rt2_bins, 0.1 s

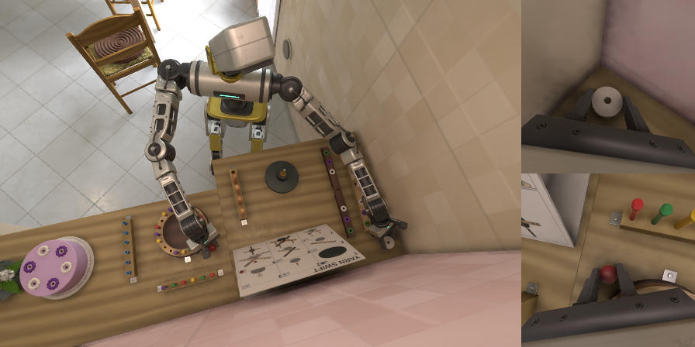R 645 -15 27, 28 27 -92, 71 -71 0, 30. L 550 723 18, 54 54 -64, 70 -71 0, 51. Base. Camera 683 125 1094, -33 2 -94, -9 99 6

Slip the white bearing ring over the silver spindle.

0 128 128 130 128 128 128 208 128 128 130 128 128 128 159 128 128 128
